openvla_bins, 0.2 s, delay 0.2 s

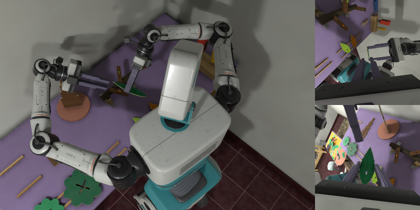R -125 -80 1373, -40 80 45, 14 -43 89, 57. L -223 -89 1333, 88 21 42, 40 -81 -44, 20. Base. Camera 1422, 2 -49 -87

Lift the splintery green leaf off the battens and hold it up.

128 128 128 128 128 128 105 128 128 128 128 128 128 41 128 128 128
